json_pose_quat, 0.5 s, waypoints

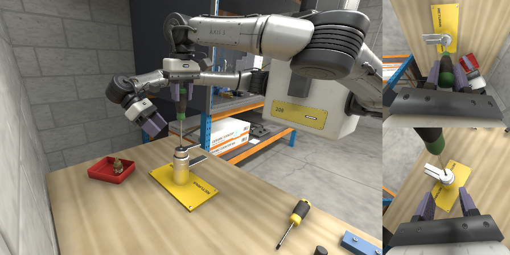R 587 -184 208, -50 50 -71, 71 71 0, 52. L 533 -123 321, 0 -2 -100, 100 -9 0, 28. Base. Camera 804 343 426, -52 -78 -36, -84 55 2
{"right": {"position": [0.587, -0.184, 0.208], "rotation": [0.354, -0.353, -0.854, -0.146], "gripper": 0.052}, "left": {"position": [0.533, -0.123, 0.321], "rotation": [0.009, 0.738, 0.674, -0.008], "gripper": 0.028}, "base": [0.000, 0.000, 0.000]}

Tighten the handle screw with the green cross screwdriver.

{"right": {"position": [0.587, -0.184, 0.209]}, "left": {"position": [0.536, -0.126, 0.319], "rotation": [0.006, 0.987, 0.163, -0.007], "gripper": 0.000}}
